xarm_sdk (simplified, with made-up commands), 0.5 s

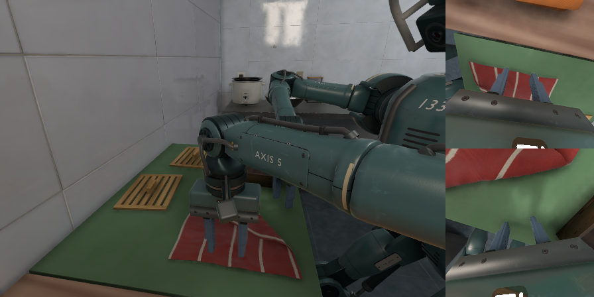R 359 -60 24, 0 0 -100, 48 -88 0, 44. L 507 192 83, 0 0 -100, 99 -15 0, 44. Base. Camera 489 530 398, 6 -93 -35, -100 -6 -2
right.set_servo_cartesian([359.3, -60.3, 23.8, 180.0, 0.0, 28.7])
right.set_gripper_position(337)
left.set_servo_cartesian([507.0, 191.5, 83.2, -179.8, -0.3, 81.1])
left.set_gripper_position(341)
base.move(0.0, 0.0, 0.0)

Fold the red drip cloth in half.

right.set_servo_cartesian([360.5, -70.2, 65.0, 180.3, 0.2, 47.6])
left.set_servo_cartesian([502.2, 164.2, 65.4, -179.8, -0.3, 80.7])
base.move(-0.2, 0.0, 0.0)
